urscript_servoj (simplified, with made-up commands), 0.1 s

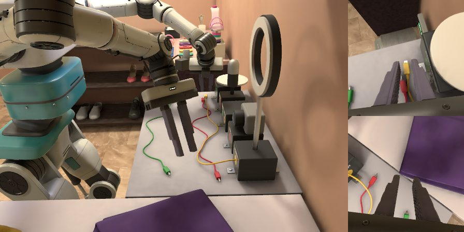R joints 111 36 -123 107 -104 84 -51, 505 -277 122, 26 -42 -87, -85 -52 0, 26. L joints 93 18 -120 63 -97 86 -48, 581 287 49, 3 50 -87, 100 -7 0, 23. Torso joints 337. Base. Camera 527 -859 529, -7 88 -47, 100 5 -5
right: servoj([1.9320, 0.6202, -2.1423, 1.8642, -1.8107, 1.4670, -0.8904])
right: rq_move(202)
left: servoj([1.6315, 0.3224, -2.0942, 1.1082, -1.6894, 1.4942, -0.8307])
left: rq_move(210)
set_torso([0.337])
set_base([0.000, 0.000, 0.0000])

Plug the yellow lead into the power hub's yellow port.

left: servoj([1.5901, 0.3097, -2.1017, 1.0777, -1.7027, 1.4648, -0.8225])
set_base([0.000, 0.000, -0.0002])
